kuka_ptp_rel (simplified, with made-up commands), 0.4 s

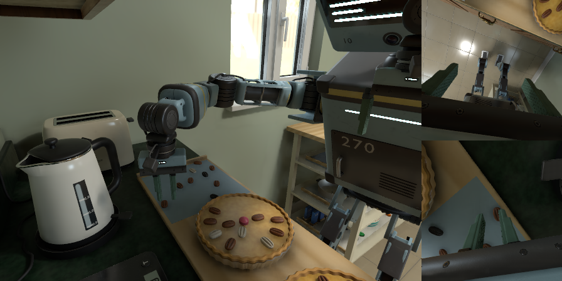R joints 124 32 -103 60 101 -87 -32, 641 -295 54, -1 0 -100, 86 -52 0, 25. L joints 145 28 -81 115 -56 99 -88, 339 82 251, 0 0 -100, 0 -100 0, 110. Torso joints 420. Base. Camera 875 186 413, -58 -73 -37, -78 63 -1

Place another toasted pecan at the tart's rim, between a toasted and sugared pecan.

R: PTP_REL {A1 -1.07, A2 0.66, A3 0.26, A4 -1.13, A5 -0.90, A6 0.28, A7 -5.38}
